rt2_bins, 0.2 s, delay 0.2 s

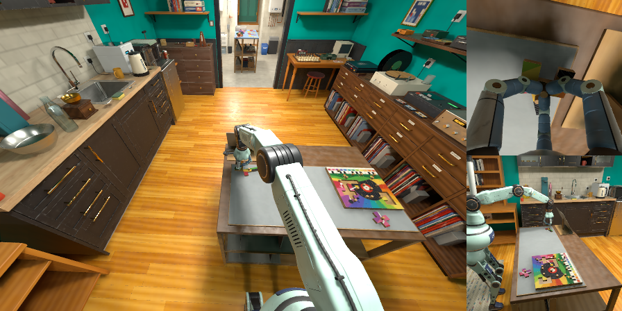R 655 184 853, 0 0 -100, 93 -36 0, 7, tips 0 -11 132, 9 6 132, -10 6 132. Base. Camera 50 214 1563, 70 2 -72, 3 -100 0

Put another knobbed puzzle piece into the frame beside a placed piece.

0 117 86 135 129 129 130 255 128 131 126 126 126 125 130 126 126 128 128 128
